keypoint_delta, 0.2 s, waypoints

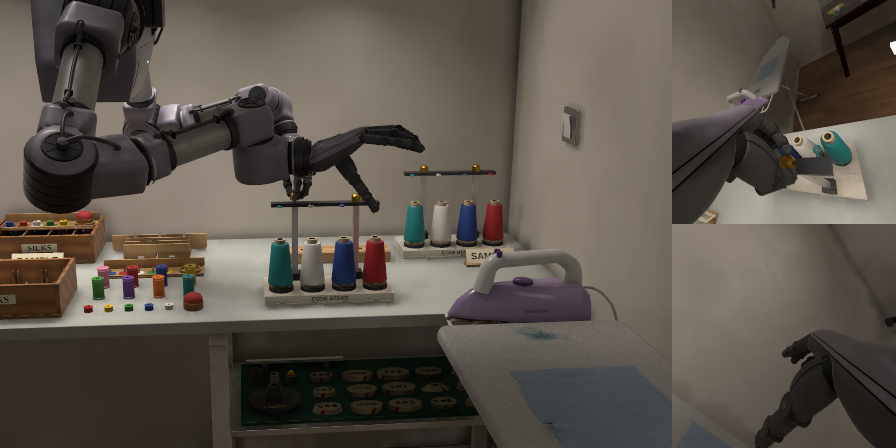R 95 285 1340, 82 57 -10, 57 -81 11, 96, tips 15 -12 123, 26 105 124, 5 106 125, -16 106 122, -40 102 103. L -97 462 1976, 0 100 0, -59 0 81, 18, tips 15 -30 124, 22 -63 125, 5 -63 126, -12 -42 56, -28 -39 51. Base. Camera 704, 0 26 96, 100 -1 0

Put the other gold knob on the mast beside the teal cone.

R500500500500500500500500500t500500500i500500500r500500500 L500489500497500505503500495t500504500i501495500m500495500r500500501l500500501 B500500500
